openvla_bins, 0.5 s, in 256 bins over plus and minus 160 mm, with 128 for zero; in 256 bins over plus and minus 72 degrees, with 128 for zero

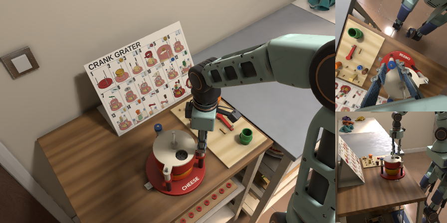R 107 94 861, 6 64 77, -18 76 -62, 33. Base. Camera 889, -5 -64 -77

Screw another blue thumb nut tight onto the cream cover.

129 128 128 122 61 49 60 128 128 128
